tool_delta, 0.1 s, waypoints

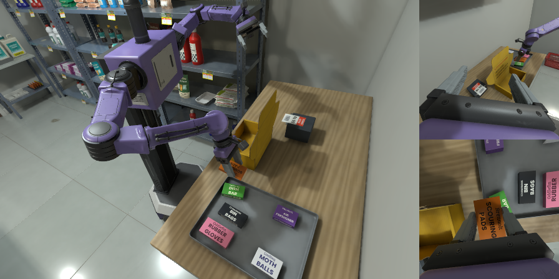R 33 621 504, 26 95 -15, -51 0 -86, 57. L 173 325 986, 23 29 -93, -93 35 -12, 94. Base. Camera 739, -7 68 73, 99 10 0

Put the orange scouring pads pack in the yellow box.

R467397489500505500498 L500499500
